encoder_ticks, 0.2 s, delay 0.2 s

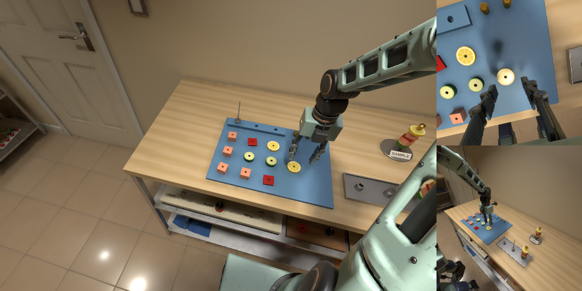R joints 23 27 29 115 -19 42 16, 463 3 94, 0 0 -100, 3 -100 0, 54. Torso joints 389. Base. Camera -7 157 659, 60 18 -78, 28 -96 0
2314,2357,2375,3357,1829,2531,2225,54,389,0,0,2048

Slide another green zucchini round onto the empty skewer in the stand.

2179,2403,2356,3340,1804,2504,2358,54,389,0,0,2048
